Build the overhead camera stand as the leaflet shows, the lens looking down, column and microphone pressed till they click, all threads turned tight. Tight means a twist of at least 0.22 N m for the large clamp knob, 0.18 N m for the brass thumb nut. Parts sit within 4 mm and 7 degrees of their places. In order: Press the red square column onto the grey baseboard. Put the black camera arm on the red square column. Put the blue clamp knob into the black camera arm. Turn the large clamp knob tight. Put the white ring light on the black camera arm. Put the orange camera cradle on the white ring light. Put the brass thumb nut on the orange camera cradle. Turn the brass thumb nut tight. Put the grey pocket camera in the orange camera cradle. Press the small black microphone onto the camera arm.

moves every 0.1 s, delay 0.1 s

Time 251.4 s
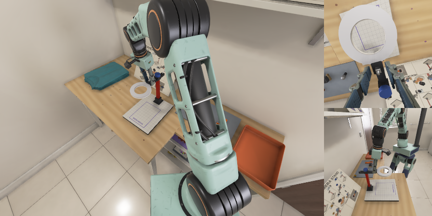C551 R479622405514598516422501562040e506523319

R501488498500497500500
R504477494500492500504
R512470484500484500500
R521469475499477501500
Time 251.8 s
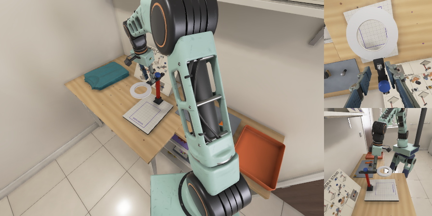C551 R480615403512598517417501555042e508520317

R530472468499473501500
R536477464499471500500
R540486462498469500500
R544495463498469500500
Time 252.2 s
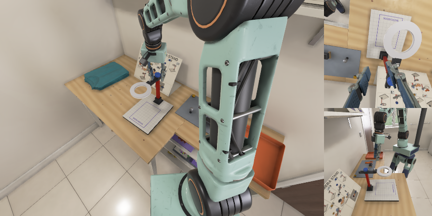C551 R494604389504598520401500516044e521508300

R546505467498469500500
R547511470498469499500
R548518473498469499500
R548523476498469499500
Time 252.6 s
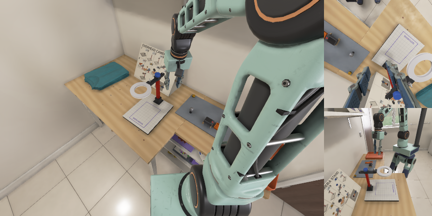C551 R514606375495598518405501470044e530502284

R548528481498469499500
R548530484499469499500
R548532487499469498500
R547534490499468498500
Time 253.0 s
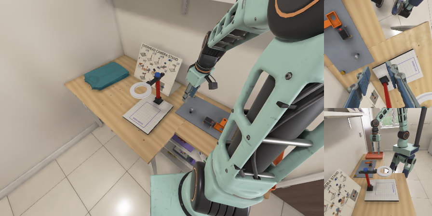C551 R535619366488599512428500430044e535502284

R547536493499468498500
R547536495500469498500
R546535498500469498500
R546536500500469498500
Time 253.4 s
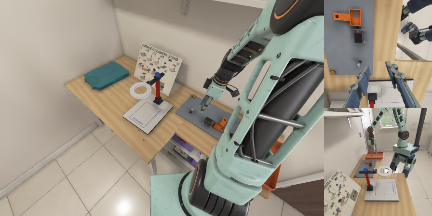C551 R556634364486599505468500405044e544506296

R547536503500469498500
R547535505501469498500
R547534508501469498500
R547532511501469498500
